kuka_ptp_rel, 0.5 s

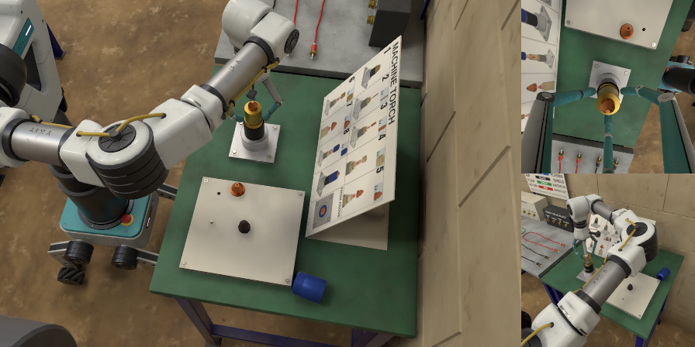R joints 108 18 -101 82 -76 86 82, 544 36 979, 0 0 -100, -94 34 0, 52, tips 0 -33 199, 28 17 199, -28 16 199. Torso joints 313. Camera 670 -634 1912, -8 47 -88, 99 13 -2

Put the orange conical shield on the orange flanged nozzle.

PTP_REL {A1 4.54, A2 2.64, A3 2.88, A4 0.10, A5 3.36, A6 5.42, A7 -2.20}
GRIP(51.8)
SET_index({index_x -1.4, index_y -1.2, index_z 0.1})
